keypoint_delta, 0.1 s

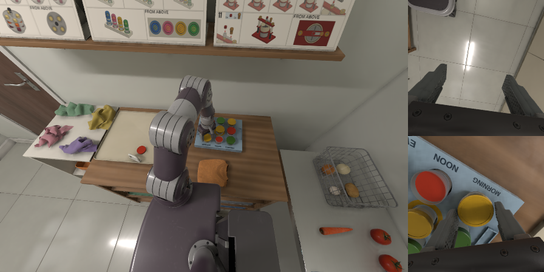R 18 771 492, 0 100 1, -84 1 -54, 61. L -411 647 -474, 0 100 0, -7 0 -100, 94. Base. Head -86 57. Camera 839, 0 84 54, 100 0 0

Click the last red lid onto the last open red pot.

R499499499508499506493500496 L500500500 B500500500 E501500
